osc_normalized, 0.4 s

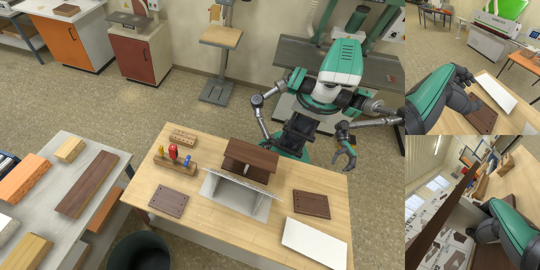R 724 -234 94, 99 16 1, 16 -99 1, 9, tips 15 35 124, 20 59 125, 4 59 125, -12 59 121, -28 59 109. L 622 194 276, 80 -14 -58, -24 -97 -9, 42, tips 15 -18 124, 21 -75 126, 3 -75 125, -13 -76 122, -28 -78 109. Base. Camera 1454 -170 1209, -53 -30 -80, -52 85 3

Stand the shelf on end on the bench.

[0.006, -0.001, 0.189, 0.000, 0.000, 0.000, 1.00, 0.000, 0.000, 0.000, 0.000, 0.000, 0.000, 0.000, 0.000, 0.000, 0.000, 0.000, 0.000, 0.000, 0.000, 0.000, 0.000, 0.000, 0.000, 0.000, 0.000, 0.000, 0.12, 0.000, 0.000, 0.000, 0.000, 0.000, 0.000, 0.000, 0.000, 0.000, 0.000, 0.000, 0.000, 0.000, 0.000, 0.000, 0.000, 0.000, 0.000]
